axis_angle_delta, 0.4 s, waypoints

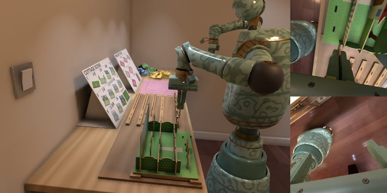R 283 -384 231, -1 0 -100, 0 -100 0, 110. L 307 417 155, 1 -1 -100, 96 29 1, 3. Base. Camera 143 1210 461, 35 -88 -32, -92 -39 3

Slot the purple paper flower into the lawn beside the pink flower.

right position: 0.0 0.0 0.0; rotation: -0.99 0.16 0.01 0.1
left position: -4.5 6.4 -2.4; rotation: 0.68 0.74 0.05 0.7; gripper: 0.0
base: 0.0 0.0 0.0
